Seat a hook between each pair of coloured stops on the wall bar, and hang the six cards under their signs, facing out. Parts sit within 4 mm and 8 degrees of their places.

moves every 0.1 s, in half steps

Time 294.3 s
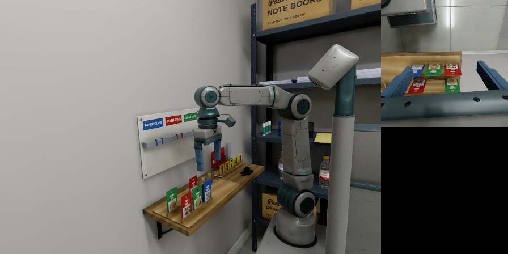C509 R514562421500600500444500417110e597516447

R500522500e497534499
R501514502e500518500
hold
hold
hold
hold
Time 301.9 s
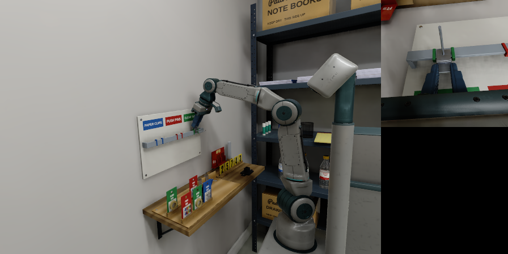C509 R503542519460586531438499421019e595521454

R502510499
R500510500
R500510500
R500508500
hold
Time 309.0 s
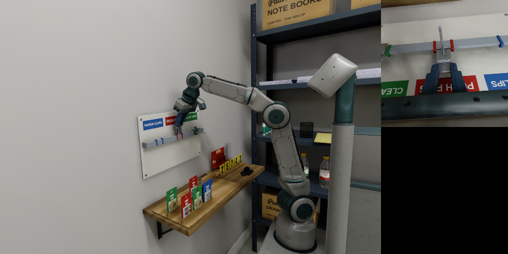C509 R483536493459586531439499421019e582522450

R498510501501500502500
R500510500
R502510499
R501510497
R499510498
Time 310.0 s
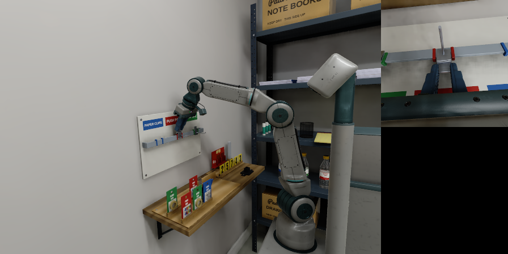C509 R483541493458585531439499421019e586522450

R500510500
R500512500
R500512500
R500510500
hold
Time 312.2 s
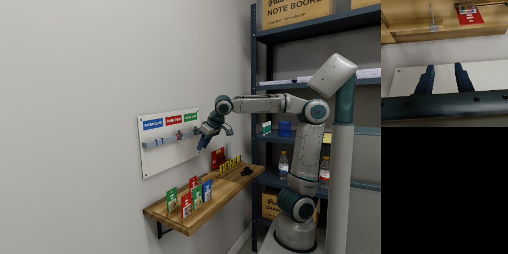C509 R510565483458585531439499421034e622523456

R536602507
R511600523e505502504
R485594539e471492503
R467590542
R464578537
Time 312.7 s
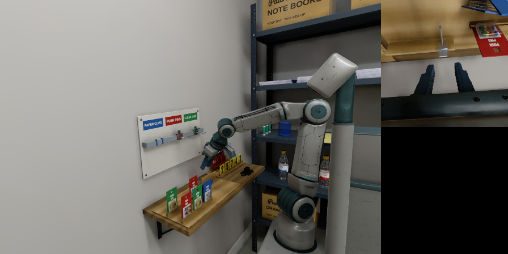C509 R512590489459586531439499421034e621522456

R477550525
R490518510
hold
hold
hold
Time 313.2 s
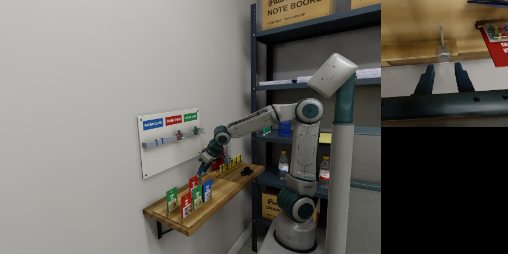C509 R508596492459586531439499421034e615521455

hold
R492516507
R486532513
R483540515
R485532511
R491520508
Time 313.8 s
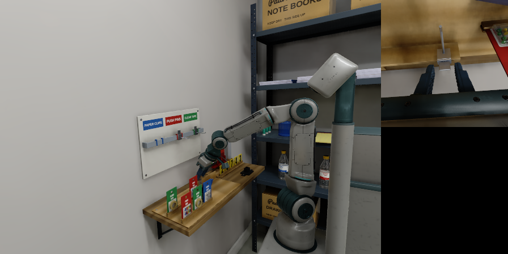C509 R506603495459586531439499421034e609520454

R497508502
hold
R500498500500500500481
hold
hold
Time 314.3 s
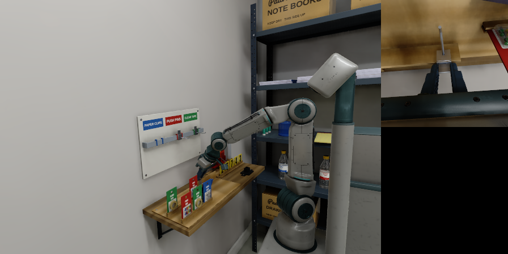C509 R505604495459586531439499421019e608520454

hold
R500500500500500500495
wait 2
R500468500
R501434497
R499414478
R493416456
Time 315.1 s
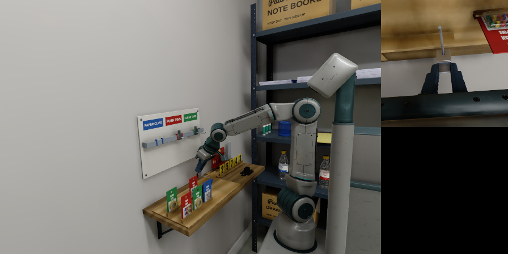C509 R505591492459586531439499421019e612521454

R483416443
R474416443
R460418451
R449418460
R440418465
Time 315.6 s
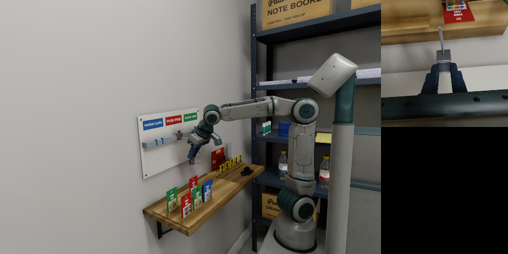C509 R496570480459586531439499421019e609520453

R439418466
R440418468500500500500
R442418469
R441418467
R440418468500500500500
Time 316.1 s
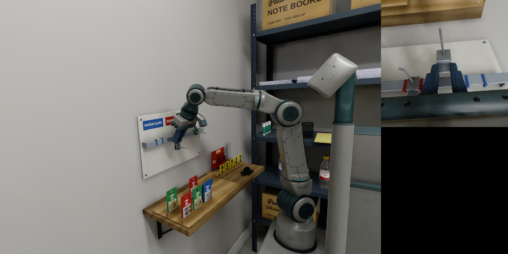C509 R480548471459586531439499421019e591521448

R440418468
R440422472
R435446487e394534481
R431476505e398540488
R452496509500500500500e435528496
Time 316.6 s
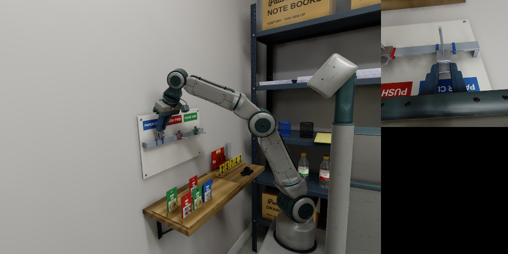C509 R464535467460586531438500421019e565528444

R482498506
hold
hold
R498502501
R498504501
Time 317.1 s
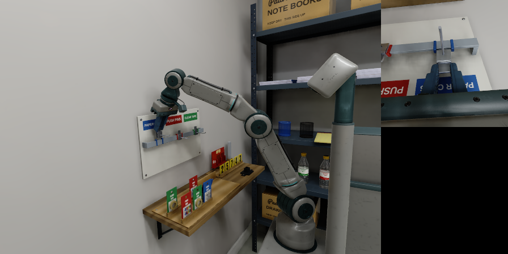C509 R463535467460586531438500421019e562529444

R498508501
R497510499501500502500
R500508500
R502510499
R502510499
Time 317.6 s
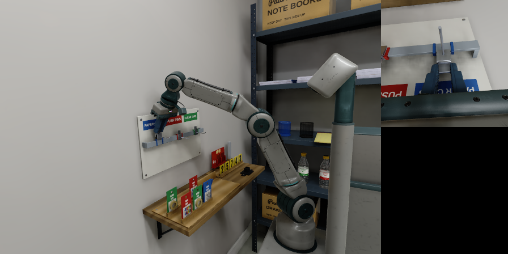C509 R463538467459586531438499421019e564528444

R502512499
R500512500
R500510500
R500510500
R502510499
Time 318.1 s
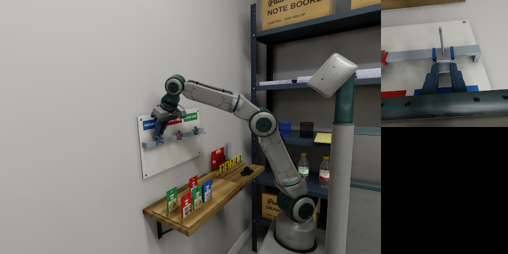C509 R463541467459586531438499421019e566528444

R502510499
R500510500
R500510500
R500510500
R501510502
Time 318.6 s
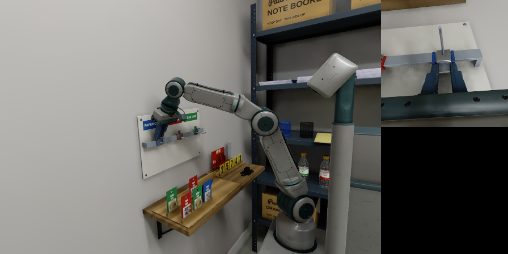C509 R463543467459586531438499421019e567527444

R502506499
R502502499
hold
hold
R500502500499500498515
hold
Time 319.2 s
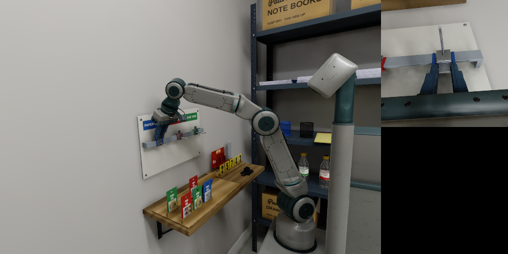C509 R463544467459586531438500421034e568527444

hold
hold
R505490497
R514474492
R534476487503488498495
R561500490510470494500
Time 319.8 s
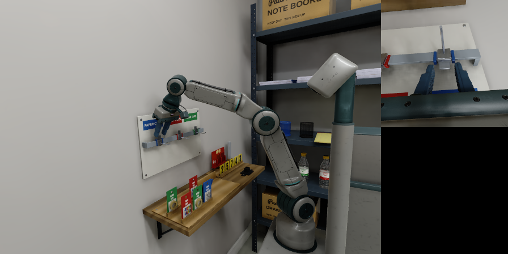C509 R466541466459586531441501420030e570526444

R587528494516454491493
R596548498518446487500
R596558498520442486495
R595564500520442486500
R597566499517442485500
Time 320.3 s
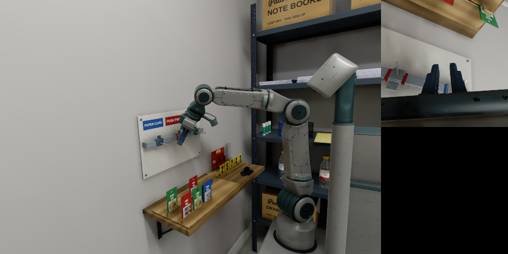C509 R489552465454586524484519403018e602520451

R592570500517444485500
R590572499517446485500e596514541
R590574499518448487500
R588576500518448487500
R588578500518448487500
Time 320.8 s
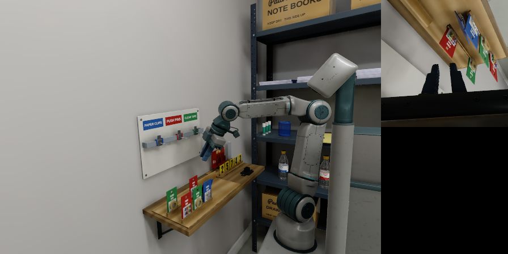C509 R512571465454587516532533411018e627524461

R573580502515454486500
R544586504513464490500
R519572505508478493500e510508522
R506538503502490496500e501504513
R503508501
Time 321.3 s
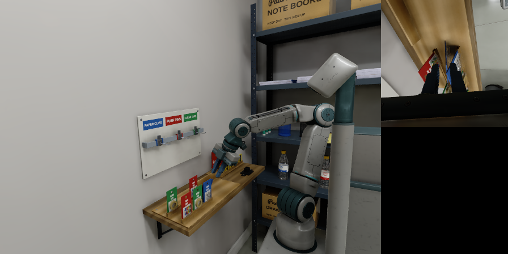C509 R523589466456589512557538427018e636528468

hold
hold
R493518500
R486536499499498498500
R481542499
